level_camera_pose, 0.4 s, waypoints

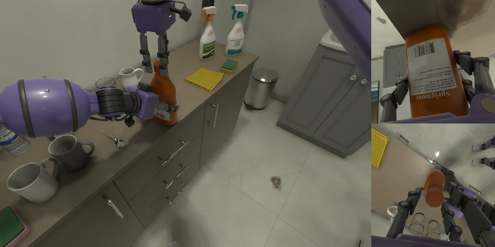R -78 288 525, 0 100 0, -33 0 -94, 54. L -78 449 527, 48 56 67, -82 0 58, 94. Camera 1318, 0 73 68, 100 0 0
R480572381500600500467500406054 L480612382548556567418500558094

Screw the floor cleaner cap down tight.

R480571381500600500466500406058 L481612382548556567418500558084
